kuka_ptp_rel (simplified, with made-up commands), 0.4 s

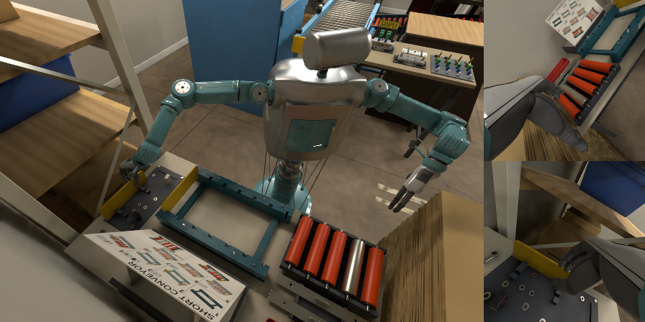R joints 38 93 -51 75 56 -73 121, 324 -780 139, 20 -15 -97, -51 -86 2, 26, tips 15 26 124, 22 67 125, 4 67 125. L joints 72 63 -50 114 85 -73 2, 480 241 247, 0 0 -100, -70 71 0, 96, tips 15 12 123, 21 -106 124, 4 -106 125. Torso joints 307. Base. Camera 903 -332 941, -65 2 -76, 2 100 1

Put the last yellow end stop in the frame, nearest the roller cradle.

R: PTP_REL {A1 3.34, A2 -9.12, A3 3.65, A4 -21.09, A5 -1.99, A6 6.47, A7 -15.01}
L: PTP_REL {A1 -0.03, A2 0.09, A3 0.03, A4 0.06, A5 0.04, A6 0.04, A7 -0.02}
